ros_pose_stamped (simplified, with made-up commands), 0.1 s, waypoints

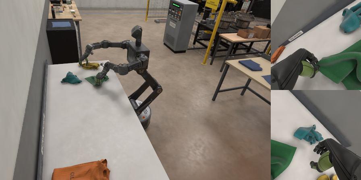R 610 -154 956, -9 -1 -100, 98 16 -9, 35, tips 14 22 124, 21 72 126, 4 72 125, -13 73 122, -27 74 110. L 503 146 883, 8 4 -100, -91 -41 -9, 1, tips 18 -43 122, 21 -59 125, 5 -58 124, -12 -55 122, -28 -57 109. Base. Camera 803 1807 2001, -33 -75 -58, -93 35 8
right_pose: {position: {x: 0.6103, y: -0.1543, z: 0.9557}, orientation: {x: -0.646, y: -0.762, z: 0.031, w: 0.031}}
right_gripper: {position: 0.0351}
right_thumb: {thumb_x: 0.0145, thumb_y: 0.0218, thumb_z: 0.1243}
right_index: {index_x: 0.0212, index_y: 0.0717, index_z: 0.1255}
right_middle: {middle_x: 0.0038, middle_y: 0.0720, middle_z: 0.1253}
right_ring: {ring_x: -0.0125, ring_y: 0.0729, ring_z: 0.1221}
right_little: {little_x: -0.0273, little_y: 0.0741, little_z: 0.1096}
left_pose: {position: {x: 0.5035, y: 0.1456, z: 0.8832}, orientation: {x: -0.840, y: 0.541, z: -0.021, w: 0.037}}
left_gripper: {position: 0.0009}
left_thumb: {thumb_x: 0.0182, thumb_y: -0.0426, thumb_z: 0.1216}
left_index: {index_x: 0.0212, index_y: -0.0595, index_z: 0.1251}
left_middle: {middle_x: 0.0045, middle_y: -0.0576, middle_z: 0.1238}
left_ring: {ring_x: -0.0121, ring_y: -0.0553, ring_z: 0.1220}
left_little: {little_x: -0.0276, little_y: -0.0573, little_z: 0.1094}
base: {forward: 0.0000, left: 0.0000, turn_left: 0.000}

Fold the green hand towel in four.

right_pose: {position: {x: 0.6099, y: -0.1553, z: 0.9548}, orientation: {x: -0.650, y: -0.759, z: 0.031, w: 0.030}}
right_gripper: {position: 0.0350}
right_thumb: {thumb_x: 0.0147, thumb_y: 0.0222, thumb_z: 0.1244}
right_index: {index_x: 0.0211, index_y: 0.0700, index_z: 0.1255}
right_middle: {middle_x: 0.0039, middle_y: 0.0721, middle_z: 0.1252}
right_ring: {ring_x: -0.0125, ring_y: 0.0721, ring_z: 0.1220}
right_little: {little_x: -0.0272, little_y: 0.0743, little_z: 0.1096}
left_pose: {position: {x: 0.5031, y: 0.1452, z: 0.8828}, orientation: {x: -0.841, y: 0.540, z: -0.022, w: 0.037}}
left_gripper: {position: 0.0000}
left_thumb: {thumb_x: 0.0172, thumb_y: -0.0546, thumb_z: 0.1176}
left_index: {index_x: 0.0206, index_y: -0.0496, index_z: 0.1217}
left_middle: {middle_x: 0.0045, middle_y: -0.0543, middle_z: 0.1230}
left_ring: {ring_x: -0.0121, ring_y: -0.0543, ring_z: 0.1220}
left_little: {little_x: -0.0276, little_y: -0.0563, little_z: 0.1094}
base: {forward: -0.0001, left: -0.0004, turn_left: 0.000}
